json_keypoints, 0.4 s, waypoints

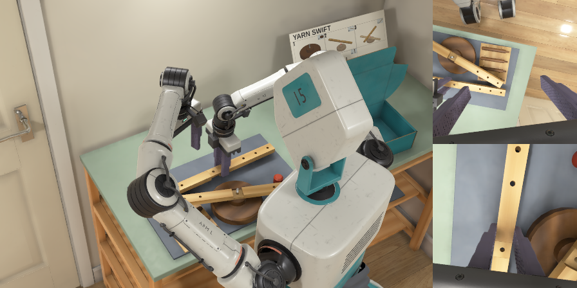R 492 -191 796, 0 0 -100, -95 33 0, 29. L 435 73 1088, 0 0 -100, 0 100 0, 128. Base. Camera -338 911 2284, 43 -56 -71, -77 -63 3
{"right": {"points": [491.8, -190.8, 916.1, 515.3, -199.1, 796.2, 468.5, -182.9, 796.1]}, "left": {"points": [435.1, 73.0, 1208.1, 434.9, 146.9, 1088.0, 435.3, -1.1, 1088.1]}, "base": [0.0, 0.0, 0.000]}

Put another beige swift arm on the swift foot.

{"right": {"points": [481.1, -188.6, 988.7, 490.7, -189.5, 868.6, 470.9, -186.6, 868.7]}, "left": {"points": [434.6, 73.1, 1208.4, 434.6, 147.0, 1088.4, 434.8, -1.0, 1088.5]}, "base": [-0.1, 0.0, 0.000]}
